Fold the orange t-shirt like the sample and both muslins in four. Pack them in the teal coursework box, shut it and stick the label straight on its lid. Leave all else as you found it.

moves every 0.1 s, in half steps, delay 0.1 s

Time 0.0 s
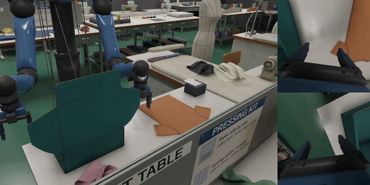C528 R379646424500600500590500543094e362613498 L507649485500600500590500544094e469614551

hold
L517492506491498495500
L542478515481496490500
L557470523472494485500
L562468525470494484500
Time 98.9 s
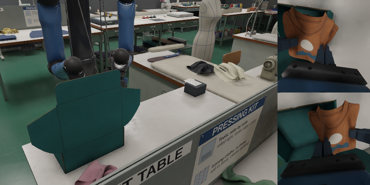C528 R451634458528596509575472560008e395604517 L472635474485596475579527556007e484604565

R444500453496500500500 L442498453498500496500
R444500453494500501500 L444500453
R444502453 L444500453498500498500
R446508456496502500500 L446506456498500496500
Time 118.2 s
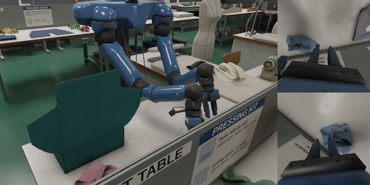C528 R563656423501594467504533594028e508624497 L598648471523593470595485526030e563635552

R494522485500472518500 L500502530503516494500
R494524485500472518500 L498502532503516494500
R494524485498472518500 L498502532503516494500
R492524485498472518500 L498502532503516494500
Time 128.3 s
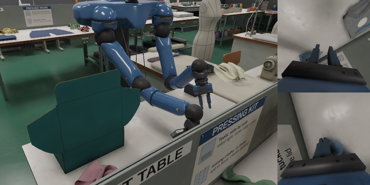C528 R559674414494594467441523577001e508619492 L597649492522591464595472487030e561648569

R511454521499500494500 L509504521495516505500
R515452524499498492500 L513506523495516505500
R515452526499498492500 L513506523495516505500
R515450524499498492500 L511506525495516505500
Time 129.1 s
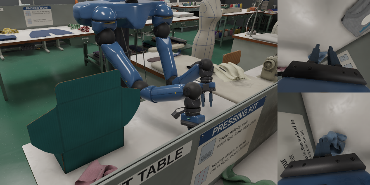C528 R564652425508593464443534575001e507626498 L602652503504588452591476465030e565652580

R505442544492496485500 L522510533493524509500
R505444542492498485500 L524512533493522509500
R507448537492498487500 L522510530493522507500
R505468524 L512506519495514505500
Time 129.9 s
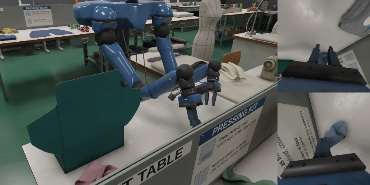C528 R566637437521588458446546571001e506633505 L609655511487584447583480447030e570653587

hold
hold
hold
hold
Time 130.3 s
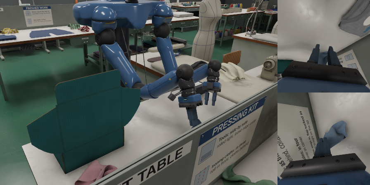C528 R566637437521588458446546571001e506633505 L609655511487584447583480448030e570653587

hold
hold
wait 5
R500496500 L500496500
R500488500e498492500 L500488500e500490500
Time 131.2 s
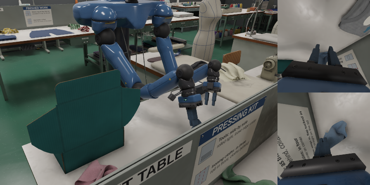C528 R566637437521588458446546571001e506633505 L609655511487584447583480448030e570653587

R500478500e498482500 L500480500e500480500
R498470500e498472500 L500472500e500470500
R498464500e498466500 L500464502e500464500
R500456500e500460500 L500454502e502460500
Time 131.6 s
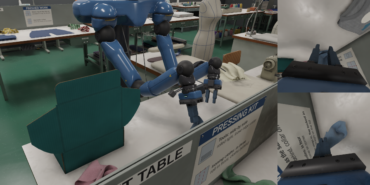C528 R566632437521588458446546571001e506629504 L609650511487584447583480448030e570650587

R500448500e502456498 L498448500e503458496
R500450502e502458498 L498452500e504458498
R500458500e500460500 L500458500e500460500
R500460500e498462502 L500462500e500460500
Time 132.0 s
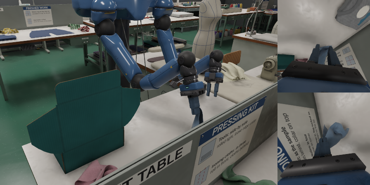C528 R566622437521588458446546571001e506619504 L609639511487584447583480448030e571640586

R500460500e498462500 L500460500e500460500
R500460500e498462502 L498462500e498460502
R500460500e498462502 L500460500e498460502
R498458502e498460500 L500458502e500460500
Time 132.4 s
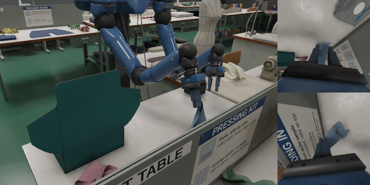C528 R566613437521588458446546571001e506610504 L609631511487584447583480448030e571631586

R498458502e498462500 L500458502e500460500
R500460500e498462500 L500462500e498460500
R500460500e498460500 L500460500e500460500
R500460500e498462500 L498460500e498460500
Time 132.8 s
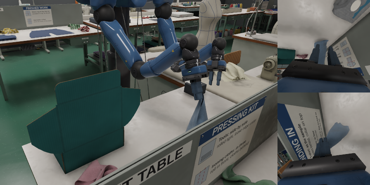C528 R566604437521588458446546571001e506601504 L609622511487584447583480448030e571622586

R500458500e500460500 L498458500e500460500
R500460500e498462500 L500460500e500460500
R500458500e498462500 L500458500e500460500
R500458500e498462500 L500458500e500460500
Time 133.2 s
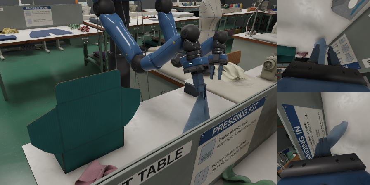C528 R566595437521588458446546571001e506592504 L609613511487584447583480448030e571614586

R500458500e498462500 L500458500e500460500
R498460500e498462500 L500460500e498460500
R498460500e498462500 L498460502e498460502
R500460500e498462502 L498460502e498460502
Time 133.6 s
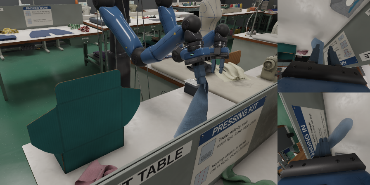C528 R566586437521588458446546571001e506583504 L609604511487584447583480448030e571605586

R500458502e498460502 L500460500e500460500
R500458502e498460502 L500460500e500460500
R500462500e498462502 L500460500e498460500
R500466500e496464502 L500466500e496460502
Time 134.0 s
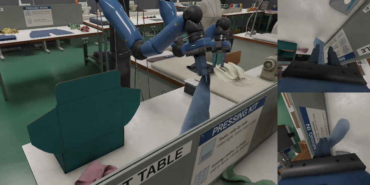C528 R566577437521588458446546571001e506575504 L609595511487584447583480448030e571596586

R500474500e495470505 L500474500e495466505
R500482500e496482502 L498484502e496478502
hold
L500496500
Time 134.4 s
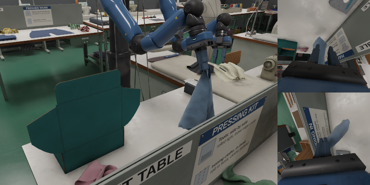C528 R566572437521588458446546571001e506568505 L609591511487584447583480447030e570589587

hold
hold
hold
hold
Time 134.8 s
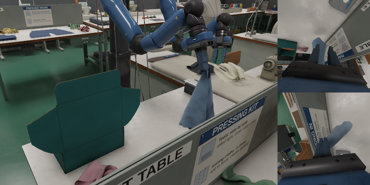C528 R566573437521588458446546571001e506568505 L609590511487584447583480448030e570589587

hold
hold
R491492523495498493500 L507522511495510507504
R482486547492496487500 L515548522489520511507
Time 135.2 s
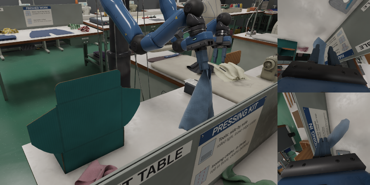C528 R566572437522588458447547570001e506568504 L609591511486583447582480447030e570589587

R477484557490496485500 L518556528488522514500
R477482557490496485500 L518554530488522516510
R479482557492496485500 L518554530488524516500
R478484553492496487500 L515554526488522516504
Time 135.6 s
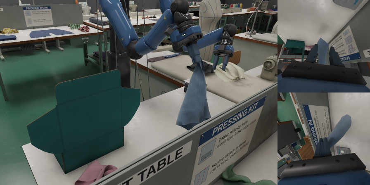C528 R561569449533581452451558565001e499577512 L613603517467576443574483435040e571590592

R480492547493498491500 L508556515486518516500
R481498543495498495500 L501560506484516520503
R483500542496500497500 L498560502485516522500
R483500542496500497500 L498558502484516520503
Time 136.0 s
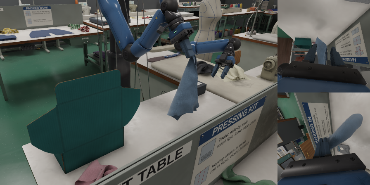C528 R557567460539577449453564561001e494583520 L614616520449563442566486426047e575589595

R483500544496500497500 L499558504482514520500
R483498540496500497500 L499556504484514520500
R489498524 L499534504491508511500
hold
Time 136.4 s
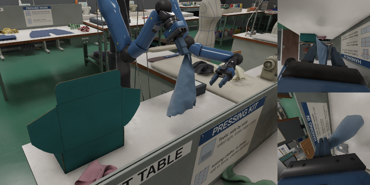C528 R553567469541574446455567559001e490588526 L614628521434547441560486421050e583585592

hold
hold
hold
hold
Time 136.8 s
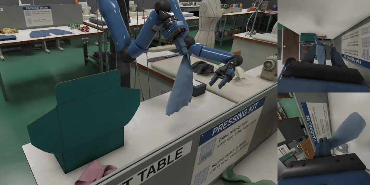C528 R553567469541574447455567559001e489588527 L614629521434547441560486421050e583585592

L500500500
hold
hold
hold
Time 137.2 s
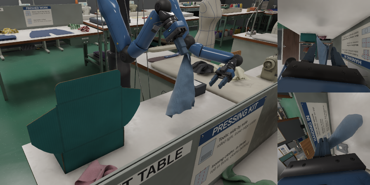C528 R553567469541574447455567559001e489588527 L614629521434547441560486421050e583585592

hold
hold
hold
hold
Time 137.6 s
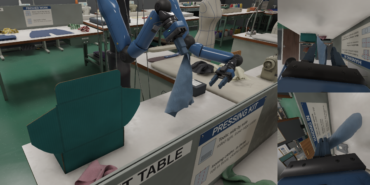C528 R553567469541574447455567559001e489588527 L614629521434547441560486421050e583585592

hold
hold
hold
hold
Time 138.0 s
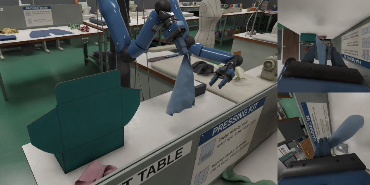C528 R553567469541574447455567559001e489588527 L614629521434547441560486421050e583585592

hold
hold
hold
hold
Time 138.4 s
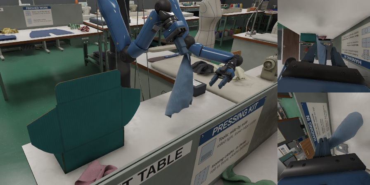C528 R553567469541574447455567559001e489588527 L614629521434547441560486421050e583585592

hold
hold
hold
hold
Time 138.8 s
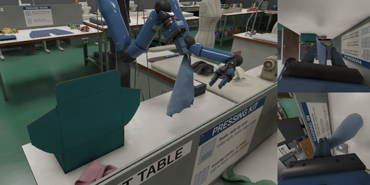C528 R553567469541574447455567559001e489588527 L614629521434547441560486421050e583585592

hold
hold
hold
hold
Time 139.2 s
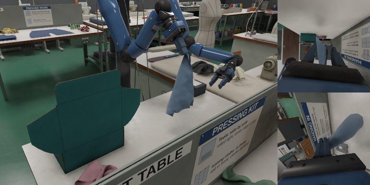C528 R553567469541574447455567559001e489588527 L614629521434547441560486421050e583585592

hold
hold
hold
hold
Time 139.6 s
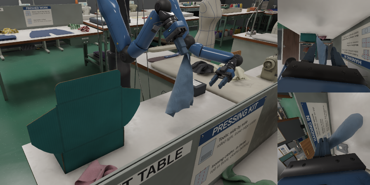C528 R553567469541574447455567559001e489588527 L614629521434547441560486421050e583585592

hold
hold
hold
hold
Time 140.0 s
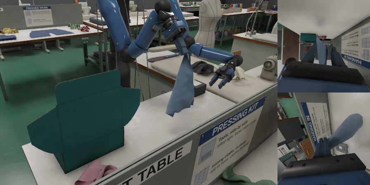C528 R553567469541574447455567559001e489588527 L614629521434547441560486421050e583585592

hold
hold
hold
hold
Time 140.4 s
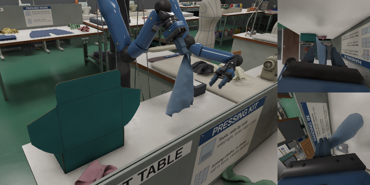C528 R553567469541574447455567559001e489588527 L614629521434547441560486421050e583585592

hold
hold
hold
L479492478497496506495
L458484457496490513490
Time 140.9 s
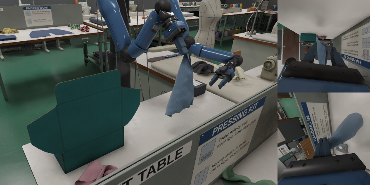C528 R553567469541574447455567559001e489588527 L613628520434546441560486422050e583585592

L451482450496488515500
L452482452496488515491
L452482452494488515500
L452482452494486515495
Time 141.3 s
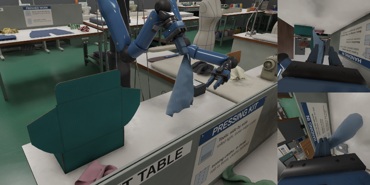C528 R553567469541574447455567559001e489588527 L603625509435537434568490428035e577588592

L454482451494486513500
L453484449494488513500
L453488449495490511500
L455490449499490508496
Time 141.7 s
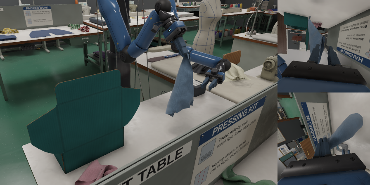C528 R553567469541574447455567559001e489588527 L592621498438528426575495435030e569590592

L455492449499490506500
L455492449497490504500
L455492449497490504500
L455492449499492506496
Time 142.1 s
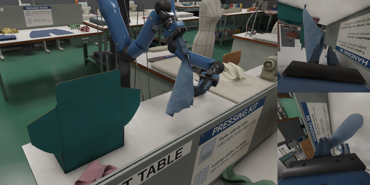C528 R553567469541574447455567559001e489588527 L582620487443524422580497441026e564592591

L455494449499492506500
L460494453499492504500
L476496473498494502500
L493496493
